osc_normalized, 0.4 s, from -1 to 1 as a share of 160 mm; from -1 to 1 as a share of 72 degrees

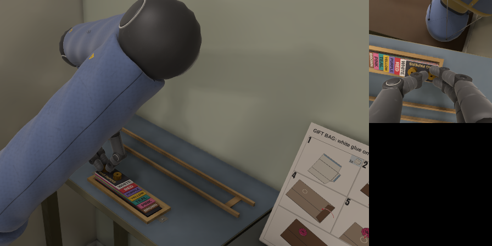R 479 1 56, 1 -1 -100, -38 93 -1, 5, tips 0 -16 176, 15 7 177, -15 17 178. Base. Camera 90 -1007 775, 46 74 -48, 86 -51 4

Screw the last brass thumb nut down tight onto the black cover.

[-0.016, 0.008, 0.001, 0.003, -0.003, -0.573, 1.00, 0.000, 0.000, 0.000, 0.000, 0.000, 0.000, 0.000, 0.000, 0.000, 0.000, 0.000, 0.000]
